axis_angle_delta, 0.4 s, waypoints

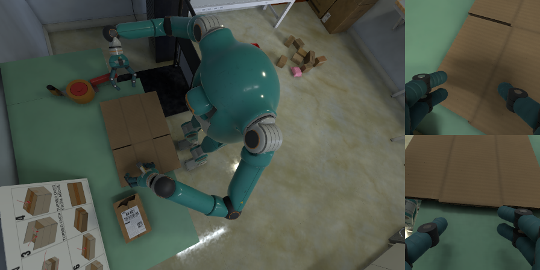R 392 -295 42, 5 73 -68, 99 5 12, 60, tips 0 -39 146, 12 38 146, -12 38 146. L 465 144 56, 34 -51 -79, -92 -36 -16, 60, tips 0 39 146, 12 -38 147, -12 -38 146. Base. Camera 416 304 931, -31 -23 -92, -90 39 21

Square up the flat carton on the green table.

right position: 0.0 0.0 0.0; gripper: 6.1; thumb: 0.0 0.0 0.0; index: 0.0 0.0 0.0; middle: 0.0 0.0 0.0
left position: -3.3 5.4 -0.1; rotation: 0.20 0.15 -0.97 20.4; gripper: 6.1; thumb: 0.0 0.0 0.0; index: 0.0 0.0 0.0; middle: 0.0 0.0 0.0
base: 0.1 -0.1 0.0
